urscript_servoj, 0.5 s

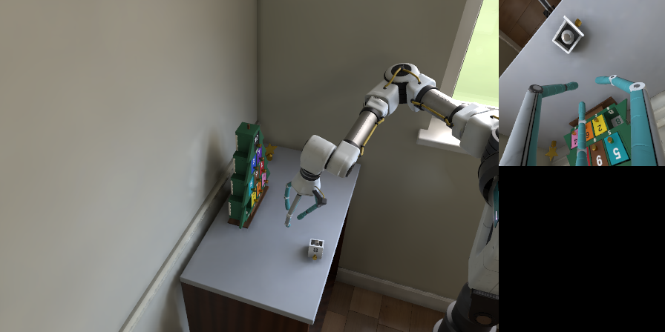R joints 92 48 -107 124 69 -77 60, 537 -169 873, 19 -5 -98, 93 34 16, 48, tips 0 -15 199, 33 19 199, -32 19 200. Torso joints 360. Base. Camera 294 797 1912, 29 -71 -64, -93 -37 -1
servoj([1.6006, 0.8365, -1.8650, 2.1679, 1.1958, -1.3457, 1.0535])
rq_move(185)
set_thumb([0.000, -0.015, 0.199])
set_index([0.033, 0.019, 0.199])
set_middle([-0.032, 0.019, 0.200])
set_torso([0.360])
set_base([0.000, 0.000, 0.0000])

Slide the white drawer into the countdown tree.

servoj([1.6297, 0.4346, -1.9192, 2.1718, 1.3912, -1.6428, 1.0992])
set_index([0.032, 0.019, 0.199])
set_middle([-0.033, 0.019, 0.200])
set_base([0.000, 0.000, -0.0002])
